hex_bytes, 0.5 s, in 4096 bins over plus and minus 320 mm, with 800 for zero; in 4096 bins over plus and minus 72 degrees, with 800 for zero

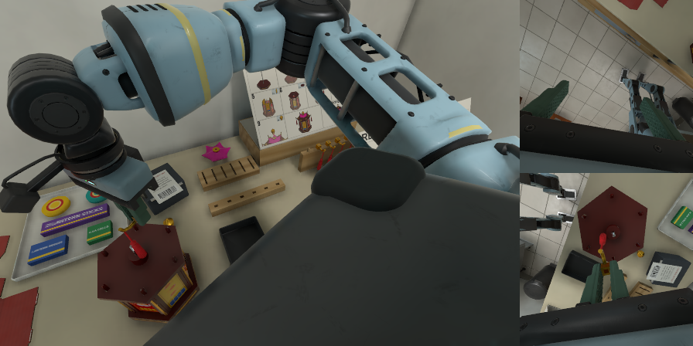R -201 329 219, 1 100 1, -91 0 41, 13. L -435 247 -215, -1 100 0, 71 0 71, 110. Base. Head -45 46. Camera 1394, 0 72 69, 100 0 0

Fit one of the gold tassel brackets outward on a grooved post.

A538C3873801806904EB6800800800800800800000800800800800800
